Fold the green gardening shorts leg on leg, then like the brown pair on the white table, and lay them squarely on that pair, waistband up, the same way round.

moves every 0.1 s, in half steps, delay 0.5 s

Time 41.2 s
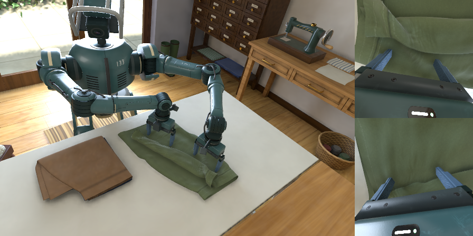C539 R507704463500600500588500452110e436643439 L559703433500600500427500568110e559638507

R485500481500504500500 L485500481500494500500
R482500481 L484500477500496500500
R481500480 L481500474500496500500
R479500478499502501500 L479500473500496500500
R478500477 L478500471500494500500
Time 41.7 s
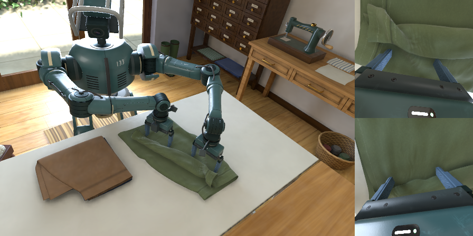C539 R505704461500600500587500451110e434643438 L557703430500600500424500565110e558638505

R478500474500502500500 L478502471500494500500
R478502474500502500500 L477502473500496500500
R478502477500502500500 L479500473500496500500
R481500480500502500500 L481500474
R488500487 L488500484
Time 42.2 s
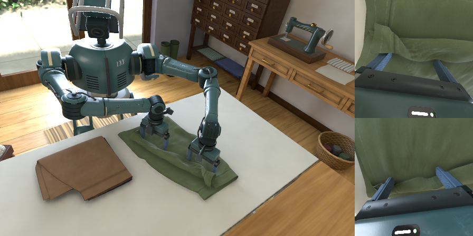C539 R500703455500600500586500449110e428643433 L552703423500600500421500561110e554638498

hold
hold
L500500500
hold
hold
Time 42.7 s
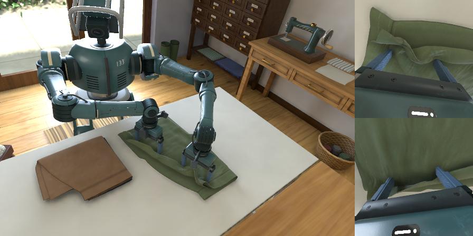C539 R495704449500600500585500447110e423642430 L546703417500600501419500559110e550639492

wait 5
L496500493500498500500
L492500486500496500500
L488500481500496500500
L486500483500496500500
L485500481500496500500
L485500478500496500500
L486500477500494500500
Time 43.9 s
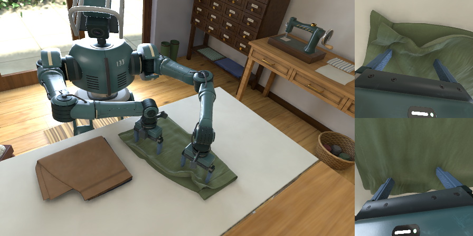C539 R495704449500600500585500447110e422642429 L546703416500600500419500558110e548639490

L485500478500494500500
L484500477500496500500
L484500477499496499500
L485500478499496499500
L486500480499496501500
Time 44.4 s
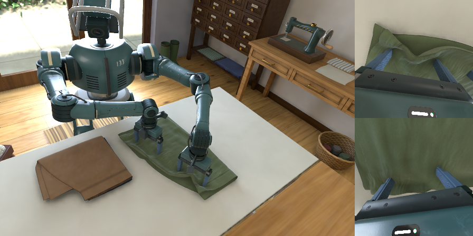C539 R495704449500600500585500447110e422642429 L543703411500600501417500555110e545640486

L488500481499496501500
L490500484500496500500
L495500491
hold
L500500500
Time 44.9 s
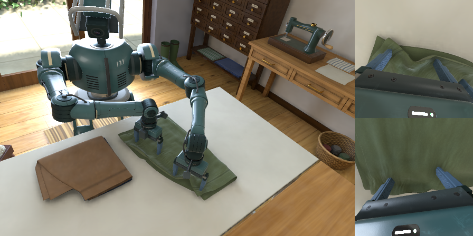C539 R495704449500600500585500447110e422642429 L538703405501600500414500551110e539641480

hold
R500498500 L500498500
R500486500 L500486500
R500474500 L501472501
R499468499 L500464503
R499466499 L501464504
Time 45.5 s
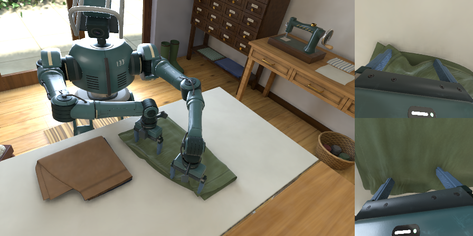C539 R495704449500600500585500447110e422642429 L536703402500600500413500549110e536641477

R499468499 L503468506
R499474499 L504472510
R502478496503506497500 L504478516497506503500
R503482494506510494500 L509480524494512506500e535480533
R504484490509514495500 L516484540493514507500
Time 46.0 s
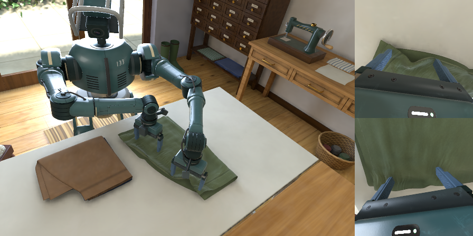C539 R495698449500600500585500447110e422640429 L536697403500600500413500549110e536639478

R506484486509514495500 L521484554493514507500
R507486482506514494500 L527486569493514507500
R509488478507514493500 L529486577493516507500
R513490476507514493500 L529488583493516507500
R513490473507514493500 L528490584493516507500
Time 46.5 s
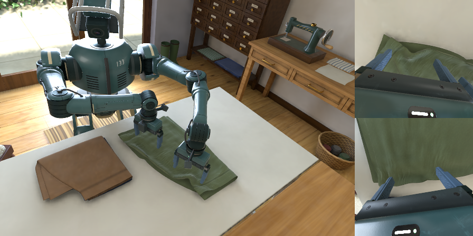C539 R495692448503600502582499443110e420637429 L538691407498600497416500554110e541635482

R515492475507514493500 L524494580496516507500
R513496476507514493494 L518496571496516507494
R515500478506512494500 L510498562496514507500
R516500479504510496488 L506500555494510506487
R516502482504508496500 L503502550496508504500
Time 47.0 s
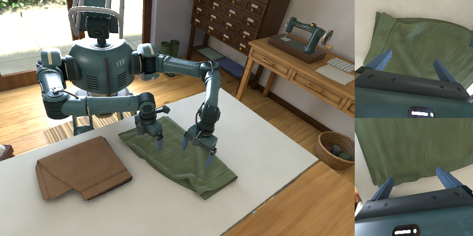C539 R498689443509599508574499433110e418638427 L545687426491599491424499565110e556633504

R516504482503506497494 L502506545497508503481
R516504482503506497500 L499508542498508504500
R517504483503506497494 L498508541498508504477
R516506482503506497500 L495508538497506503500
R515508483503506497495 L495510535497506503490
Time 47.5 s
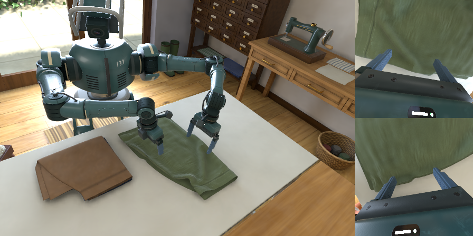C539 R502688437515598513566499425097e418640427 L549687444485598487432500574110e564636524

R516508485503506497500 L494510531497506503500
R514508486503506497500 L494510525497506503500
R509506492 L495506515
hold
hold
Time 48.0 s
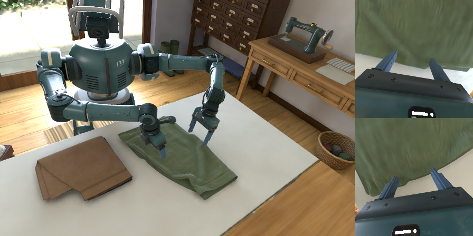C539 R506689432519597515562500422081e420641428 L548688454481597485437500578081e566639536

hold
R503508500 L499510499
R506518503 L499518499
R510528504 L499526499
R511532506 L500530497e500500494
R511534506 L500532497e500500494
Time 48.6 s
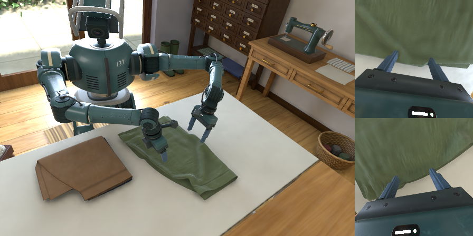C539 R508690430521597516560500420080e422643429 L547690459479597484440500580080e566641542

R507534504 L500532497e500502494
R503532503 L500532500
R501526501 L500528500
R501522501 L499522501
R500520500 L500518500
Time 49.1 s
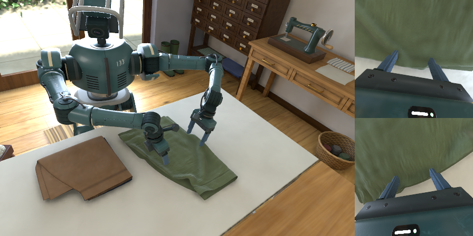C539 R511696431520597516560500420080e424645430 L547696458479597484440500580080e566642542

R500516500 L500516500
R500510500 L500510500
R500510500 L500506500
hold
hold
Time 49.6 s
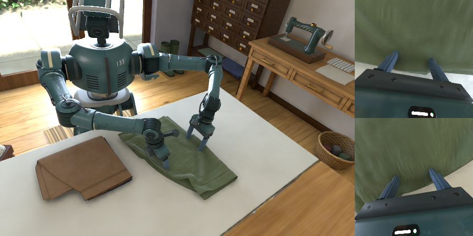C539 R511704432521597516560500420080e425650431 L547704458479597484440500580080e566643541

R500510500500500500496 L500504500501500501495
hold
hold
R499510499499500501497
R499510499499500501494 L500506500500500500495
hold
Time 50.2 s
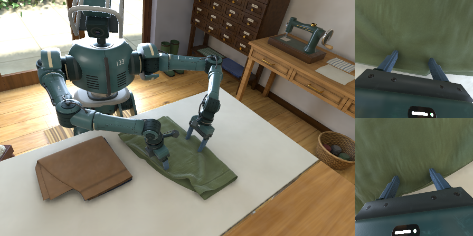C539 R511704432521597516560500420080e425650431 L547704458479597484440500580078e566643541

hold
hold
R500510500500500500494 L500504500501500499494
hold
hold
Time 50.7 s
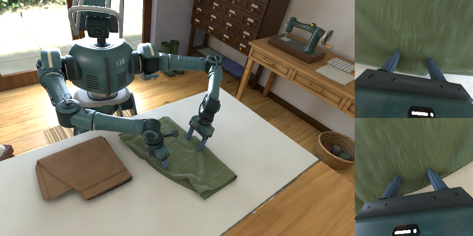C539 R511704432521597515560500420071e425650431 L547704458479596484440500580070e566643541

hold
R500510497500500500494 L501504499501500501495
hold
hold
L500506500500500500497
R500510497499500501495 L501506501500500500494
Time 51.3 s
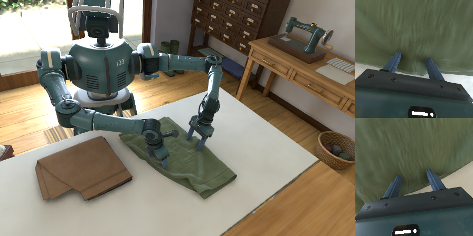C539 R511704432521597515560500420066e425650431 L547704458480597484440501580065e566643541

hold
hold
hold
R499510499500500500494 L500504500500500500495
hold
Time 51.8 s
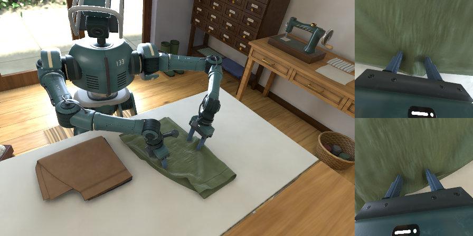C539 R511704432521596516560500420057e425650431 L547704458479597484440500580055e566643541

hold
hold
R501510499499500501494 L501506499501500501494
hold
hold
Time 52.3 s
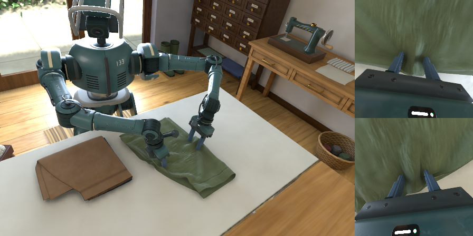C539 R511704432521596516560500420051e424650431 L547704458479597484440500580050e566643541

R499510499
hold
hold
R500510497500500500495 L501504501500500500495
hold
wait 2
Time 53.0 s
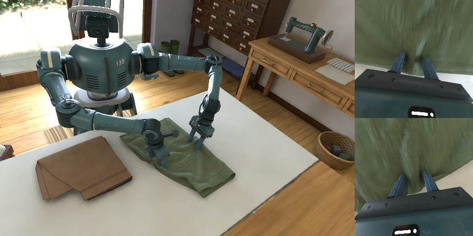C539 R511704432521597515560500420046e425650431 L547704458479597484440500580045e566643541

R499510499500500503494 L500506500500500500494
hold
hold
R499510499500500500500
R499510499500500500494 L500506500503500500495
hold
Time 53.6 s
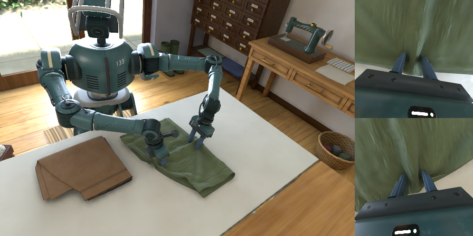C539 R511704432521596515560500420041e425650431 L547704458479596484440500580040e566643541

L501506499500500500500
hold
L500506500500500500497
R500510497499500501494 L500506500500500500494
hold
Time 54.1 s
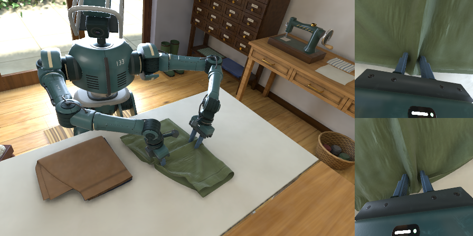C539 R511704432521596516560500420031e425650431 L547704458479597484440500580031e566643541

hold
hold
R500510500500500500494 L503506500501500501494
hold
hold
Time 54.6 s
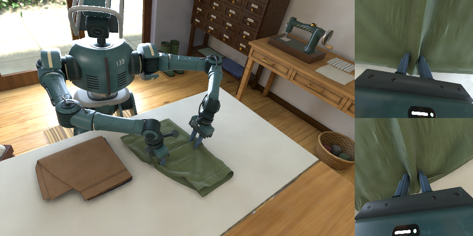C539 R511704432521597515560500420026e425650431 L547704458479597484440501580026e566643541

L500506500501500499500
R499510499501500501490 L500506500501500499490
R499510499501500501490 L501506501500500500490
R499510499501500501493 L501506501500500500493
R499510499499500501493 L501506501500500500493
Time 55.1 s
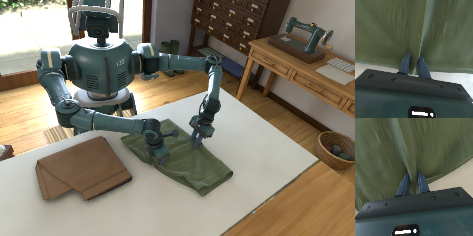C539 R511704432521597515560499420021e425650431 L547704458479596484440500580021e566643541

R499510499499502501494
R499512499500502503494
R499512499501500501495
hold
hold
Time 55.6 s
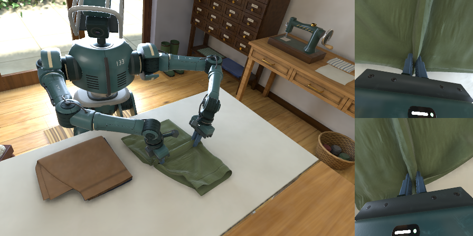C539 R511704432521596516560500420011e425650431 L547704458479596484440501580008e566643541

hold
hold
hold
hold
hold
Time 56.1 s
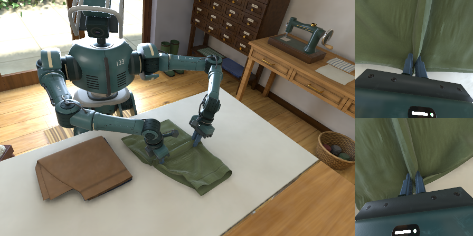C539 R511704432522596515560499420010e424650431 L547704458479596484440501580008e566643541

R500500500 L500496500
R500488500 L500486500
R501476499 L500474500
R500464500 L500464500
R500458500 L500460500
R500456500 L500458500
R499454499 L500454500
R500452500 L500452500
R501448499499500499500 L501450499499500499500
R501446499494500497500 L501450499496500496500
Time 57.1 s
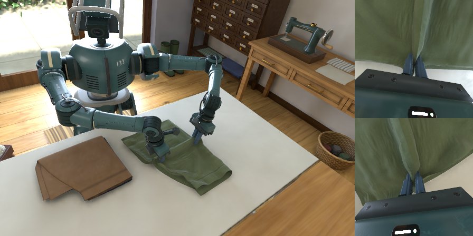C539 R511700432521597515560500420009e425648431 L547699458479597484440500580008e566642542

R500444497492500494500 L500446497493500493500
R500442497490500493500 L499444499490500493500e497480508
R500442497489500491500 L500444497490500493500e497480508
R500444497489500491500 L500444497490500493500
R499442496489500491500 L497444497490500493500
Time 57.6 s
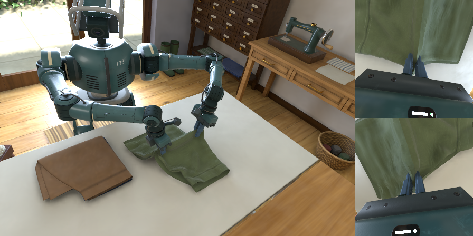C539 R512686432521597515560499420009e425639431 L547686458480597483440501580008e566640542

R497444497490500493500 L497444497489500491500
R496444498490500493500 L497446497489500491500
R496446496490500493500 L496446498490500493500
R496448496490500493500 L496450498490500493500
R496452498490500493500 L496452498490500493500
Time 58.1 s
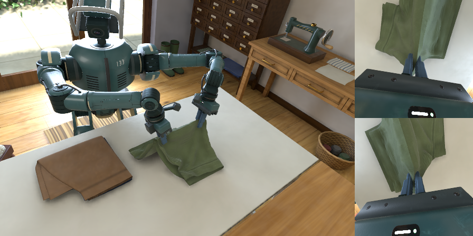C539 R511672431527596506560488421008e422633430 L547673457486596476440511580008e565636543

R496454498490500493500 L497454497492500494500
R496458498493500493500 L496458498492500494500
R496460498494500494500 L496462498493500493500
R496464498493500496500 L496464498494500494500
R496468498493500496500 L496470498494500497500
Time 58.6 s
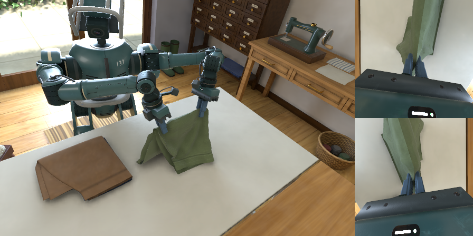C539 R511658430534594498559477422008e419625431 L546658457492594467441523578008e565634544

R496474498494502497500 L497474500494500497500
R499484499497502497500 L500484500
R500494500499500499500
hold
hold
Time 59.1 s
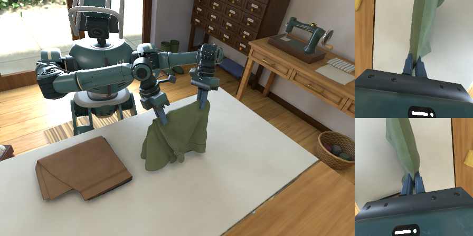C539 R509647430539592491557469424008e416620431 L545647456498592461443531576008e565631543

hold
hold
hold
hold
hold
